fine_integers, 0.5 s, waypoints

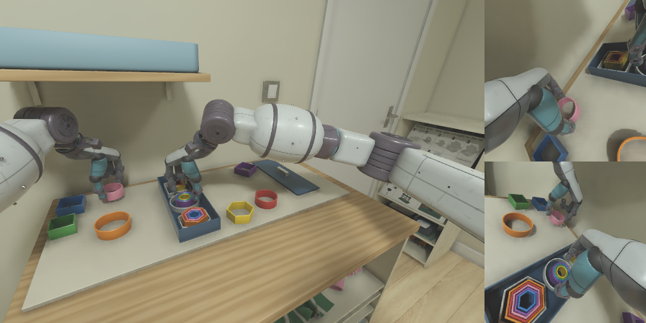R 821 91 941, -1 -1 -100, 84 54 -1, 44, tips 21 14 153, 22 103 155, 9 54 84. L 947 290 931, -1 0 -100, -87 49 1, 37, tips 22 -19 153, 22 -98 155, 9 -54 88. Base. Camera 253 195 1288, 81 -42 -40, -45 -89 4
82055,9054,94143,-15141,-27518,176,4435,2128,1393,15336,2199,10321,15495,861,5415,8450,94694,28958,93128,15771,-27114,-88,3696,2168,-1853,15330,2164,-9759,15459,880,-5418,8773,0,0,0

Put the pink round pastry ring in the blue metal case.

79581,6393,96302,-14439,-27903,112,6285,2125,127,15336,2094,11471,15495,860,5446,9232,92473,25481,96606,15918,-27097,-173,2231,2179,-2919,15235,2277,-8710,15378,882,-5424,8043,6,10,3
